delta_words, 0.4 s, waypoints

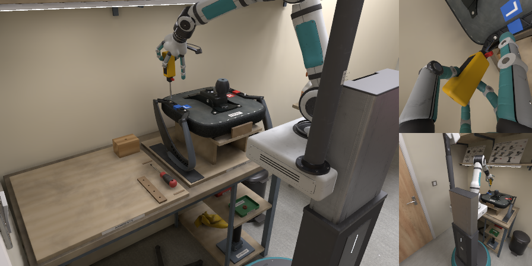R -130 336 1326, -38 75 55, -81 3 -59, 40, tips 0 -30 145, 96 -31 142, 19 20 146, -15 22 146, -89 -29 145. Base. Camera 791, 1 46 89, 100 -2 0

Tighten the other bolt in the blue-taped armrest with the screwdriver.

R down 9 near 1 tipaway 0 close 15t501531480i500500500m497479490r497474489l500500499
